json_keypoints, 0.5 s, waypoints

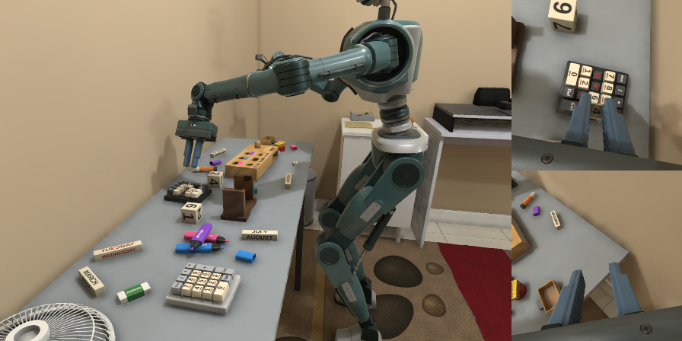R 535 -265 209, 43 63 -64, 82 -57 0, 29. L 557 440 97, 5 51 -86, 99 -11 -1, 15. Base. Camera 163 1322 426, 21 -91 -35, -98 -22 0
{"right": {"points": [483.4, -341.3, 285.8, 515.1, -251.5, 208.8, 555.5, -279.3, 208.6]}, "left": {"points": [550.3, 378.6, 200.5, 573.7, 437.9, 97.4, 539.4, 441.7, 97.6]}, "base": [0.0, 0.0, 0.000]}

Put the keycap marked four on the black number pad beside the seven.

{"right": {"points": [483.6, -341.4, 285.6, 515.3, -251.6, 208.6, 555.7, -279.3, 208.4]}, "left": {"points": [552.3, 401.4, 193.7, 573.4, 461.1, 90.6, 543.5, 464.3, 90.8]}, "base": [0.0, -0.1, 0.000]}
